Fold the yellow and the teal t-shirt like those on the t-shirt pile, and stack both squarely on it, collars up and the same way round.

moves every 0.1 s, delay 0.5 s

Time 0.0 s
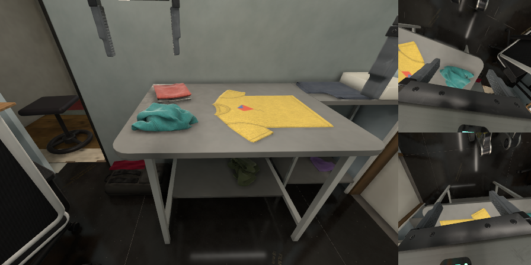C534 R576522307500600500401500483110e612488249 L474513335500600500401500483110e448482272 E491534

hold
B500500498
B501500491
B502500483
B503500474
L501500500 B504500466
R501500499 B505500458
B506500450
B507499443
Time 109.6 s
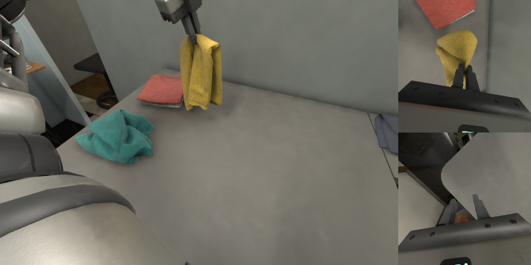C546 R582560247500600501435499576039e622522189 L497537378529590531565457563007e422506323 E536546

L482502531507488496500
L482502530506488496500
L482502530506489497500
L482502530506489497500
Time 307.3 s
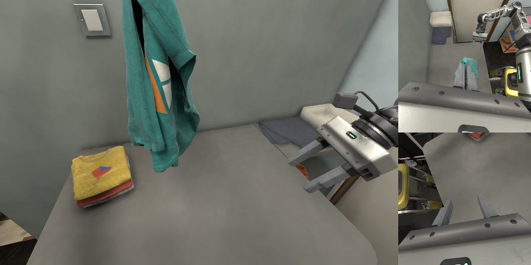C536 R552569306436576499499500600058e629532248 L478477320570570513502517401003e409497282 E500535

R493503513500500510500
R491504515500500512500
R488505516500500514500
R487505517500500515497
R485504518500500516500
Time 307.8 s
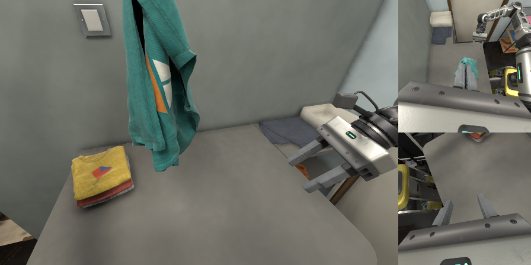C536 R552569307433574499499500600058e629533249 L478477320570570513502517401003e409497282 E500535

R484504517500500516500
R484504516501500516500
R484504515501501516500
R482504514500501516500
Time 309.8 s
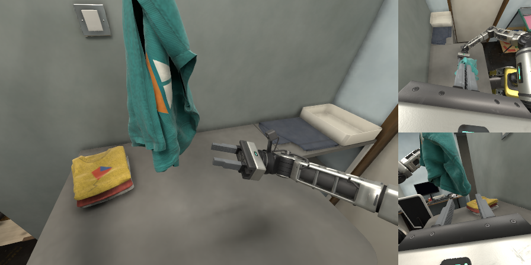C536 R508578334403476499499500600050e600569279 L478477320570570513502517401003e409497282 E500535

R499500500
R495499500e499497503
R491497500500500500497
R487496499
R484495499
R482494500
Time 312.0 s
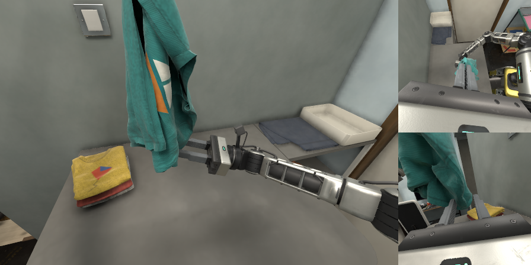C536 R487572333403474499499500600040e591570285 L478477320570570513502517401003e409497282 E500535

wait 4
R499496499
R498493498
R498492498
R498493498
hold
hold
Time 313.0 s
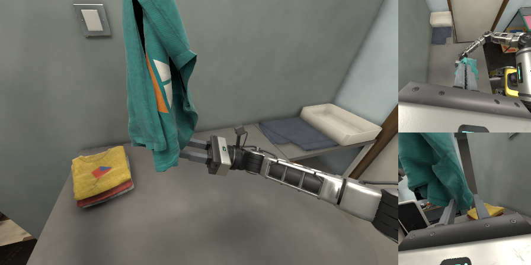C536 R487571333403474499499500600040e591570285 L478477320570570513502517401003e409497282 E500535

hold
R500500500500500500487
R499499500
hold
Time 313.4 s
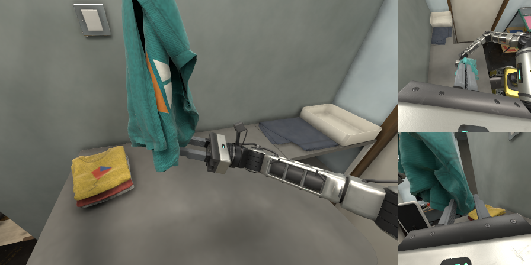C536 R486569332403474499499500600040e592570285 L478477320570570513502517401003e409497282 E500535

hold
R500500500500500500490
R500500500500500500490
R500499500500500500497
Re501496502
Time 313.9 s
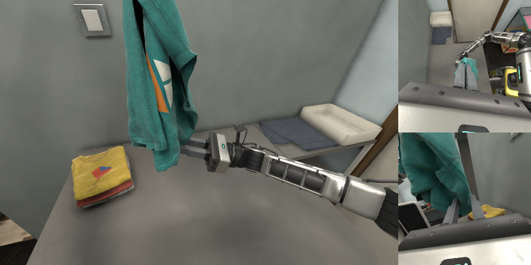C536 R486568332403474499499500600027e592569285 L478477320570570513502517401003e409497282 E500535

hold
hold
hold
R500500500500500500493
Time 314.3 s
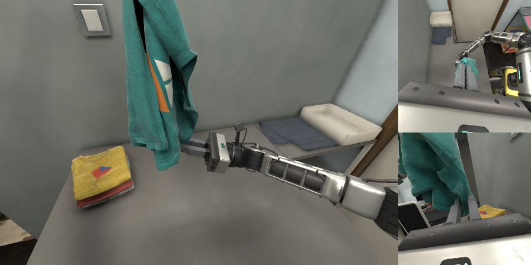C536 R486568332403474499499500600017e592569285 L478477320570570513502517401003e409497282 E500535

R500500500500500500493
R500500500500500500495
hold
hold
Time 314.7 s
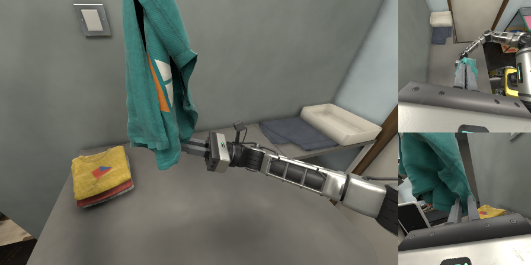C536 R486568332403474499499500600014e592568286 L478477320570570513502517401003e409497282 E500535

hold
hold
R500499499
hold
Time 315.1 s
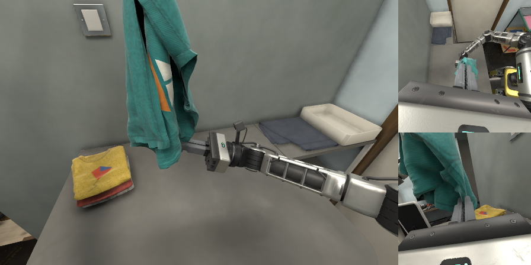C536 R486568332403474499499500600003e592568286 L478477320570570513502517401003e409497282 E500535

hold
hold
hold
hold
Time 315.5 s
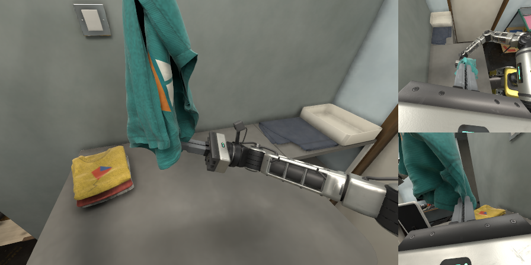C536 R486568332403474499499500600003e592568286 L478477320570570513502517401003e409497282 E500535

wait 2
R505498501500500497500 L497500501
R512495501501501493500 L493501501500500501500
R519492501501501490500 L489502502
R523490501501501488500 L487502502501500501500
R526488502502501486500 L486503503501500502500
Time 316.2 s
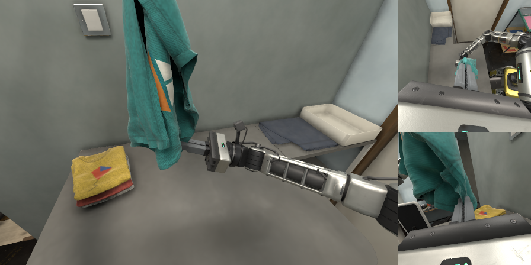C536 R486568332403474499499500600003e592568286 L478477320570570513502517401003e409497282 E500535

R527486502502501484500 L485504504
R528485501502502483500 L485505504500500502500
R528484501502502484500 L485506504500500502500
R527483501502501484500 L486507504500499502500
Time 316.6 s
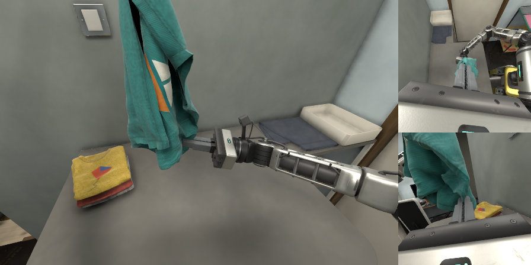C536 R492565333401485500500499600003e600559285 L474477320570571513502517401003e408497281 E500535

R526482501502501483500e511459489 L486508505501499502500
R525482501502502483500e509460488 L487509504501500502500
R525481501502502484500 L488509504500500502500
R524480501501501484500 L489510505500500502500
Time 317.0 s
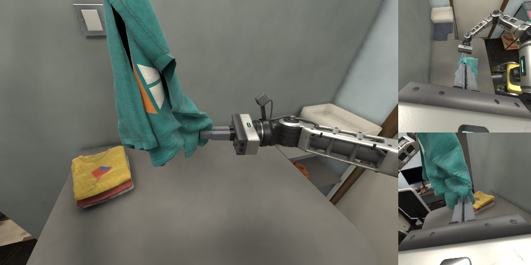C536 R504559333400509503502496600003e610542281 L468479322568572514501518402003e406499280 E500535

R524479501501501483500 L490511505
R522478501502502483500 L491512505501500502500
R521477500502502484500 L491513505
R520476500502502484500 L493513505500500502500
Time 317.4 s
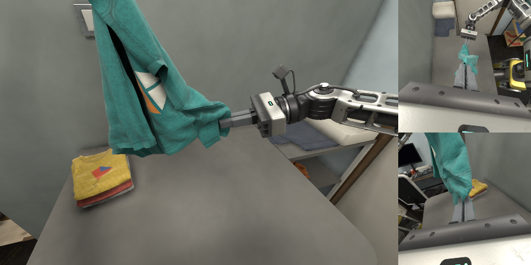C536 R516551334406533506503492600003e615525276 L462483324565574515502519402003e403501280 E500535

R519476501502501484500 L493514505500500502500
R518475500502501483500e491473495 L494515505500500502500
R517475500502502483500e489472496 L495516505501500502500
R516474500502502484500e487474497 L496516505
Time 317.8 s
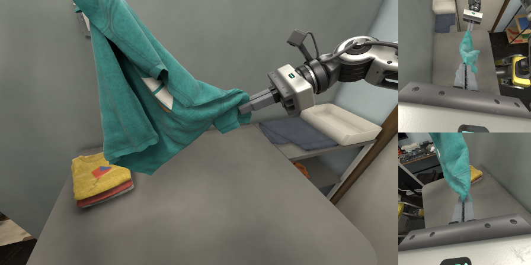C536 R526542334417555509503489599003e615514271 L458488326563576516501519402003e400504279 E500535

R515474500502502484500 L498517506500499502500
R514473500502501484500 L500517506
R513473500502501484500 L500517505500500502500
R510474499502502485500 L500516505501500502500
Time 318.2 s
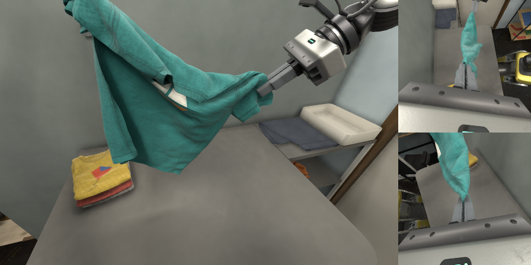C536 R535531334434574513502485599003e611502269 L455495328561577516501519402003e397508279 E500535

R508477499501502486500 L501515505
R507482500501501489500 L502512504
R505486501501500492500 L502509503500500501500
R503493500 L501505501
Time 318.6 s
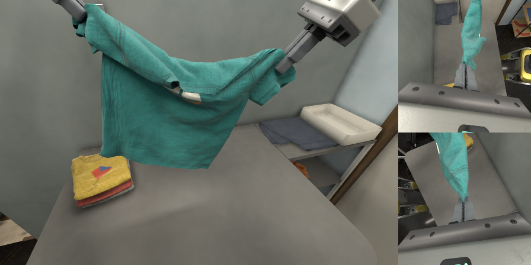C536 R541519334454587517501482598003e604492268 L454502331559579517502520402003e396511279 E500535

hold
R500500500
hold
hold
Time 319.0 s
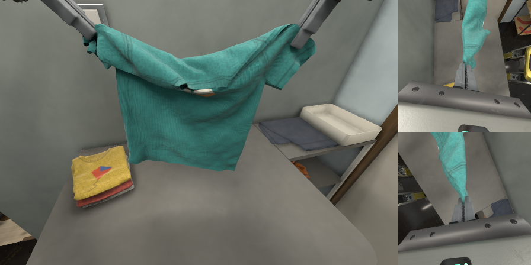C536 R544511334470594519499480598003e599486269 L455508333558580518501521402003e395514279 E500535

hold
hold
hold
hold
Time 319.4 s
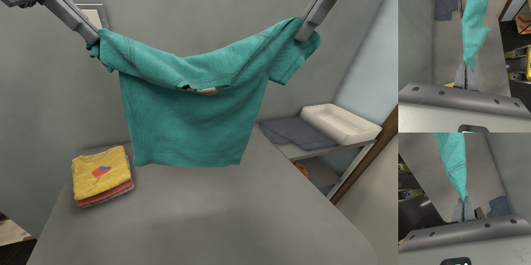C536 R545509334473594519499479598003e597485269 L455509333557580518501521402003e395514279 E500535

hold
hold
hold
hold
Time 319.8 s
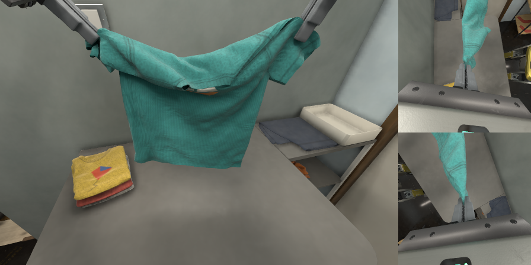C536 R545509334473594519498479598003e597485269 L455509333557580518501521402003e395514279 E500535

hold
hold
hold
hold
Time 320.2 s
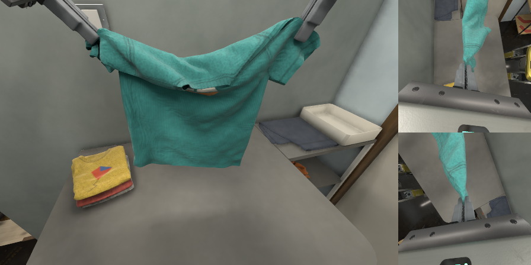C536 R545509334473594519498479598003e597485269 L455509333557580518501521402003e395514279 E500535

hold
hold
hold
hold
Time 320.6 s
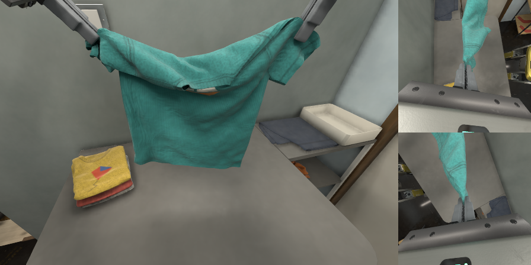C536 R545509334473594519498479598003e597485269 L455509333557580518501521402003e395514279 E500535

R500502507502501499500 L500502507502500500500
R500505515503501499500 L500505515503500500500
R500508522504500500500e495501507 L499509522504500501500
R501510527506500500500e495502508 L499512527506500501500
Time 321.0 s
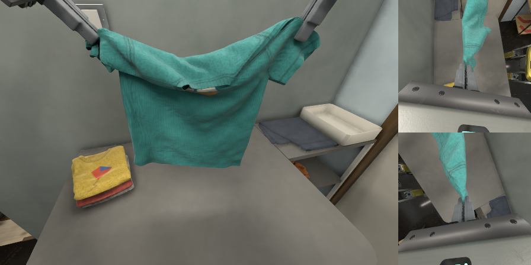C536 R545509334473594519498479598003e597485269 L455509333557580518501521402003e395514279 E500535

R501513530507500500500e496505510 L500514530507500501500
R501515533508500500500 L499517532507499501500
R500517533508500500500 L499519533507499501500
R500518532507500500500 L500520532508500501500
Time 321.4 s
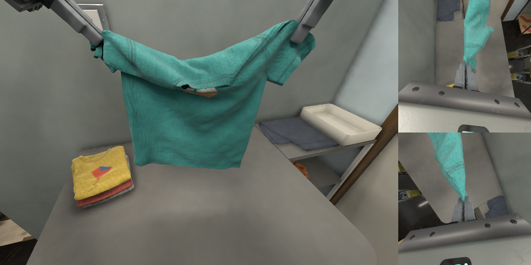C536 R545511340474594523499476597003e596486271 L454511339557580521501524403003e396515280 E500535

R500519531507500500500 L500521531508500501500
R500519530508500500500 L499523530507500501500
R500520529507501500500 L499523530507500500500
R500520528506500500500 L500524529506499500500
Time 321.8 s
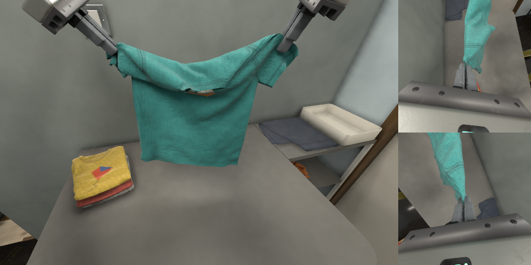C536 R545518354474591533499466594003e594489276 L454519352555578529501534406003e398518284 E500535

R500521527506500500500 L500525527506499500500
R500522526506500501500 L500526525506500500500
R500525521507500501500e499509507 L500528521506500500500
R500527515507500500500e503508503 L500531515506500500500e496515499
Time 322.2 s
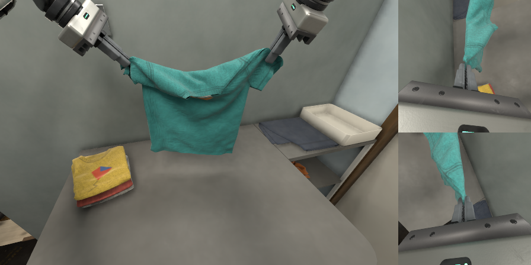C536 R545526367474587542499456590003e592494281 L454528366554575537500544410003e401523287 E500535

R500529501504500500500 L500532502504500500500
R500530488501500501500 L499531490
R501529480 L500529482
R501527476500499501500 L500526477
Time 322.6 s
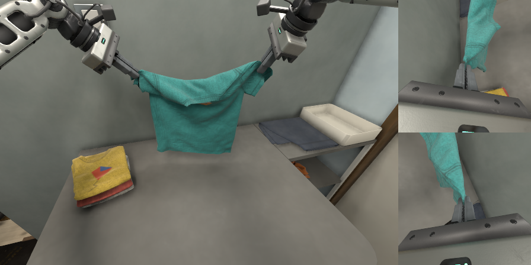C536 R545536378473583550499448586003e590499286 L454540377554572543501551414003e403529290 E500535

R500526473498499502500 L500525475499500500500
R500525472497499502500 L500524475497500500500
R500524471497499501500e517509490 L500523474497500500500
R501523471497499501500e518511489 L500521472497500500500
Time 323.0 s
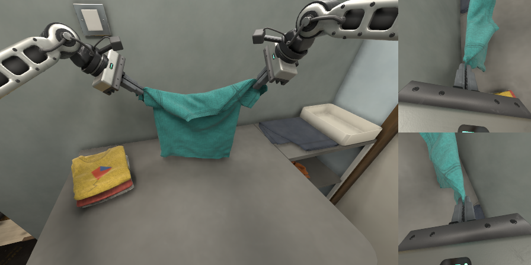C536 R545549375473581553500445584003e596502284 L454554374554570546501554416003e397536285 E500535

R501523470497499502500e517512489 L500520471497500500500
R500523470497499502500e517515489 L500520472497501500500
R500522470497499501500e516514489 L500521472497501500500
R500522470496499501500e514512489 L500521472496500500500
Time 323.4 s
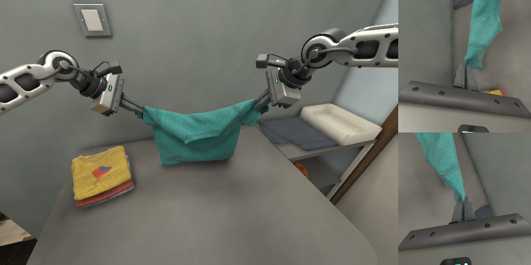C536 R545559364470581550500447585003e602503280 L454563365554572545501552415003e391540279 E500535

R500522469496499502500e515516488 L500520472497500500500
R500523470496499502500e515518488 L500520473497500500500
R501523470497499502500e512515488 L500520473496500500500
R501523470497499502500 L500520472496500500500
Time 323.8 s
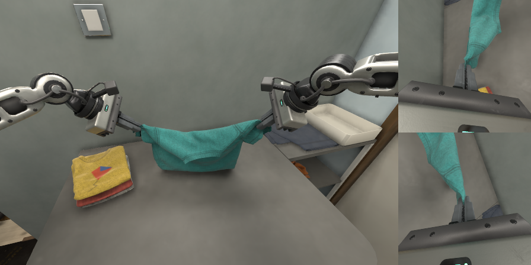C536 R545571350468583546499452587003e612510274 L454574351554574541501548412003e384543269 E500535

R500522470496499502500e512518487 L500520472497500499500
R500522469496499502500 L500520472497500500500
R500521469496499502500 L500520471496500500500
R500521469496499502500 L500519471496501500500
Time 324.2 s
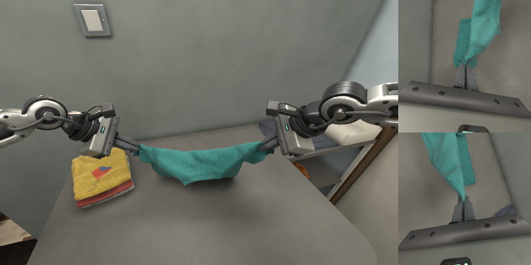C536 R546581336465584541499456590003e618517268 L454583338554576537501544410003e379544262 E500535

R500521469496499502500e508516485 L500520471496501500500
R500521469496499503500e509516483 L500519471496500500500
R501521468496499503500e508513482 L500518471496500500500
R500520469496499502500e507513484 L500518470496500500500
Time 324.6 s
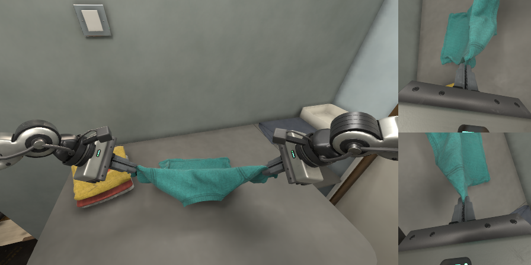C536 R546590323462585536499461592003e623524262 L454592326554577534501539408003e376544254 E500535

R500518471496499502500e506514484 L500518472496500500500
R500516474496499502500 L500515475496500500500
R500513479497499502500 L500511480497500500500
R500509484497499501500 L500508485497500500500
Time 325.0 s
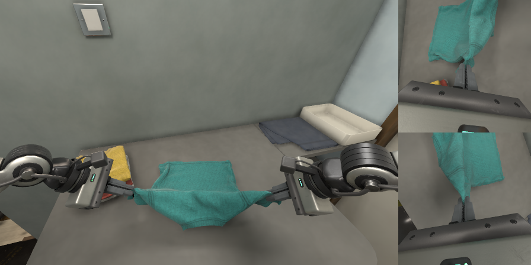C536 R546600309458585530500466594003e627531255 L454600313554579529501534406003e374544247 E500535

R500505491 L500505492
hold
hold
hold
